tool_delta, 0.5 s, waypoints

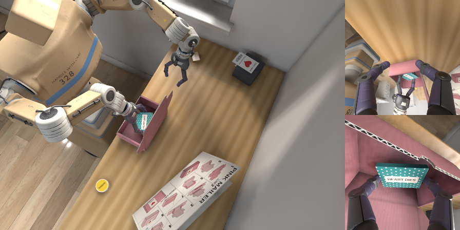R -130 1111 391, 40 92 -3, 5 1 100, 93, tips 0 -57 146, 0 53 147. L 9 1034 576, -28 92 -29, 72 0 -69, 58, tips 0 38 146, 0 -37 147. Base. Camera 1152, 1 93 36, 100 -1 0

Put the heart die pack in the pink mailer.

R509499518500499500486t500515500i500477499 L500500500500500500501t500500500i500500500 B500501499
